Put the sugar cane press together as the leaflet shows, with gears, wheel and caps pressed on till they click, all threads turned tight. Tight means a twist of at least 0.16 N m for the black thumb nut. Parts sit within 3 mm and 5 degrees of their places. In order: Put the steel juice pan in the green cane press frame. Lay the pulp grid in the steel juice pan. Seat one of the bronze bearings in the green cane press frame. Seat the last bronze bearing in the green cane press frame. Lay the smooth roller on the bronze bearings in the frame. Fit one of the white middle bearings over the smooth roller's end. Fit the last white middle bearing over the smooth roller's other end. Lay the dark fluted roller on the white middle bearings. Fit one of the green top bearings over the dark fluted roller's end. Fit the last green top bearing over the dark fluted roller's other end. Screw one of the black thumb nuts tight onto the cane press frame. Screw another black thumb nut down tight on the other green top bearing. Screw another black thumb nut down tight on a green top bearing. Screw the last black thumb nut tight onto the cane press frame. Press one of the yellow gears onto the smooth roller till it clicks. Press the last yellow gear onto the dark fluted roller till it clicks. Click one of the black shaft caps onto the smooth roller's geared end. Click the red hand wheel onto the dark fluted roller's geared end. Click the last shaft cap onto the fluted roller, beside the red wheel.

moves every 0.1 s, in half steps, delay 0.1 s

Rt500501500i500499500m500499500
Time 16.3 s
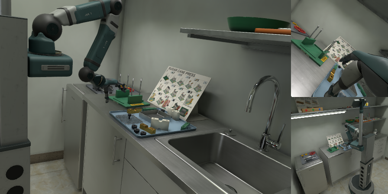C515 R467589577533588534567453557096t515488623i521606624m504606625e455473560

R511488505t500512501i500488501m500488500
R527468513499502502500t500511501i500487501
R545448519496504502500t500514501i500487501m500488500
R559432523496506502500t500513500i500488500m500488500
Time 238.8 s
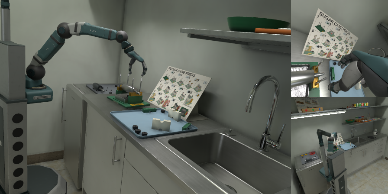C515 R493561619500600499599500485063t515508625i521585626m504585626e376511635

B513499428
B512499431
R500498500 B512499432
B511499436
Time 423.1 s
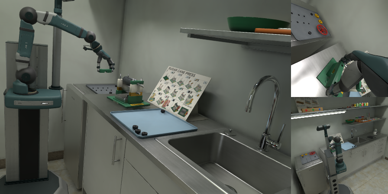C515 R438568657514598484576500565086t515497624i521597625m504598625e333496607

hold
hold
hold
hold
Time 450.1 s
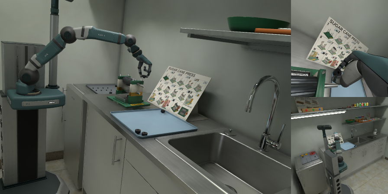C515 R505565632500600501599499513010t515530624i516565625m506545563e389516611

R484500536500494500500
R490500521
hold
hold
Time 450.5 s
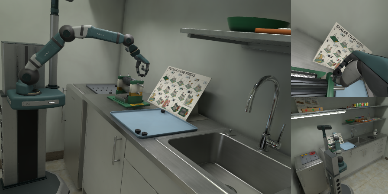C515 R502565638500600501599500516010t515530624i516565625m506545563e386514613

hold
hold
R498504500
R498510500
R500510500500500500500
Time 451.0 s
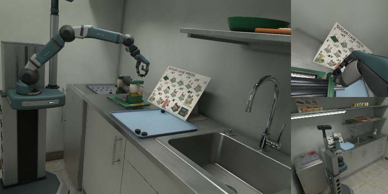C515 R502566638500600501599500516010t515530624i516565625m506545563e386514613

R500508500
hold
hold
hold
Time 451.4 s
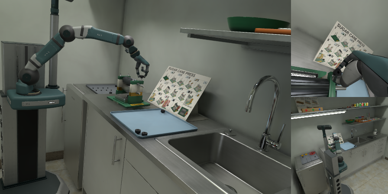C515 R502567638500600501599500516010t515530624i516565625m506545563e386514613

hold
hold
R500502500
R500506500
R500510498502502500500
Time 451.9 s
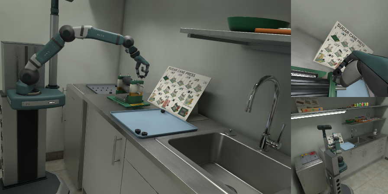C515 R502568638500600501599500516010t515530624i516565625m506545563e386514613

R500512498
R498510500
R498510500502502500500
R500508500
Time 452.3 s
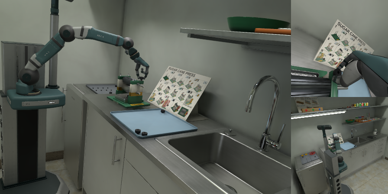C515 R502570638500600502599500515010t515530624i516565625m506545563e386514613

R500504500500500500500
hold
hold
R498500500497498510500t501508498i501493498
R498496498496498519500t499500500i500500501
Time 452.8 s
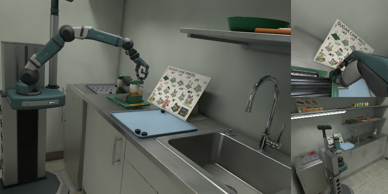C515 R502570638500600502599499515010t515530624i516565625m506545563e386514613

R498494498494498523500t500497500i500501500
R496492498494496523500t500495500i500503500
R496494498494496523500t500492500i500504499m500499503
R496494496494498521500i500503499m500499506
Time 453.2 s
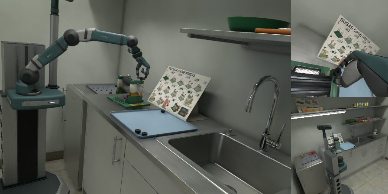C515 R501569638485599498598515516015t515528624i515571626m506545563e394520615

R496494496498498514500i500502499
Ri500501500m500500506
R498498500500500500500t501499500m500500506
Ri500499500
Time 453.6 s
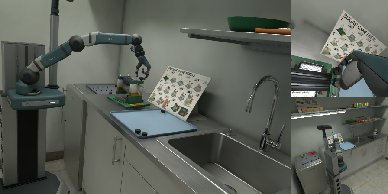C515 R500568637475597495595525517023t514522624i515576625m506544569e400527616

Ri500498500
R500500498i500497500m500500501
R498500496i500497500
R497498490500502500500i500497500
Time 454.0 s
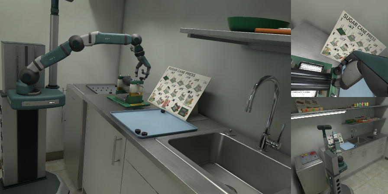C515 R500569637476597496595525517024t515521624i515576625m506544574e399527616

R497498488i500496500
R495500487500502500500
R493500487i500495500
R491500489500502500500i500494500
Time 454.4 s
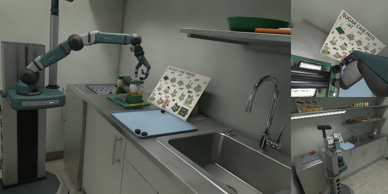C515 R499568635476597496596524516024t515521624i515577626m506543574e398525615

R489500491
R487500493i501493499
R485500496i501492499
R486500498
